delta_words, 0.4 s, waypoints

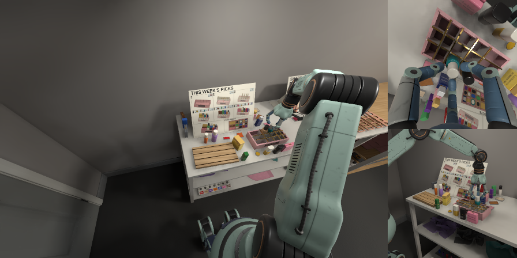R 486 587 526, 0 100 0, -97 0 -23, 37, tips 0 -27 147, 23 13 147, -23 13 147. Base. Camera 693, 0 77 64, 100 0 0

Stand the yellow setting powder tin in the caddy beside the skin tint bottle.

R up 24 tipaway 0 open 1t500499500i500500500m500500500
